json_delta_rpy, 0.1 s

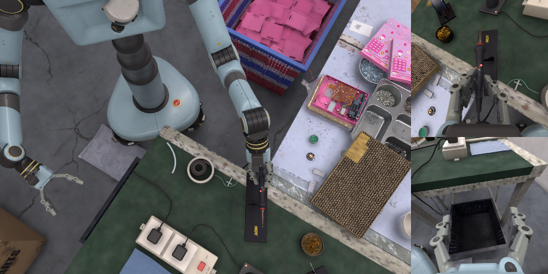R 545 -307 734, 68 54 -50, 60 -80 -3, 104. L 659 329 833, 62 2 -79, -27 -93 -24, 18. Camera 789 122 1848, -30 7 -95, 24 97 -1

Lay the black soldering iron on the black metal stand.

{"left": {"position": {"x": 0.1, "y": -1.0, "z": 0.0}, "grip": 0.00}}
